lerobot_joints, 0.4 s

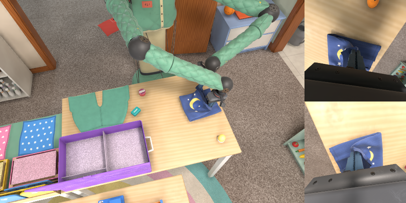R joints 95 -6 -118 71 -81 75 69, 786 233 882, 2 -21 -98, 10 -97 21, 2. L joints 71 58 -90 121 77 -71 69, 633 217 885, 2 -20 -98, -10 97 -21, 3. Torso joints 728. Base. Camera 1386 -186 2048, -52 5 -85, 18 98 -5
{"right_j1.pos": 94.5, "right_j2.pos": -6.1, "right_j3.pos": -118.4, "right_j4.pos": 71.4, "right_j5.pos": -80.6, "right_j6.pos": 75.4, "right_j7.pos": 69.2, "right_grip.pos": 2, "left_j1.pos": 71.3, "left_j2.pos": 58.1, "left_j3.pos": -89.5, "left_j4.pos": 121.1, "left_j5.pos": 77.1, "left_j6.pos": -70.9, "left_j7.pos": 69.0, "left_grip.pos": 2, "t1.pos": 727.9, "forward.pos": 0.0, "left.pos": 0.0, "turn_left.pos": 0.0}

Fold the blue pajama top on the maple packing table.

{"right_j1.pos": 92.8, "right_j2.pos": -9.0, "right_j3.pos": -119.3, "right_j4.pos": 67.6, "right_j5.pos": -81.1, "right_j6.pos": 76.3, "right_j7.pos": 68.8, "right_grip.pos": 3, "left_j1.pos": 69.2, "left_j2.pos": 60.0, "left_j3.pos": -89.6, "left_j4.pos": 120.5, "left_j5.pos": 76.7, "left_j6.pos": -67.8, "left_j7.pos": 66.4, "left_grip.pos": 0, "t1.pos": 727.9, "forward.pos": 0.0, "left.pos": 0.2, "turn_left.pos": 0.0}
